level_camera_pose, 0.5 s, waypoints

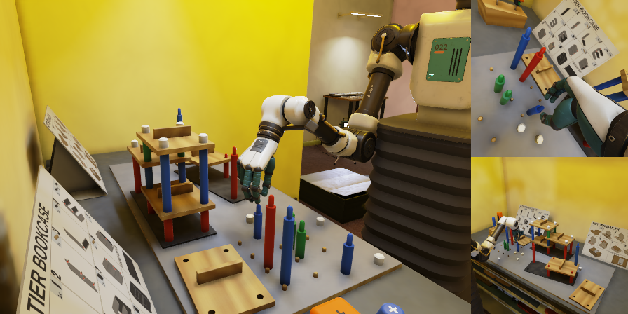R 63 320 721, 0 100 0, -59 0 -80, 30, tips 15 24 124, 24 69 125, 6 69 126, -10 40 66, -22 39 60. Base. Camera 450, 0 30 96, 100 -1 0
R516580430500600500441500420030t500500500i500500500m500500500r500500500l500500500 B500500500

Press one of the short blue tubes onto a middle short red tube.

R516587430500600500441500419020t500506500i500495500m500494499l500500499
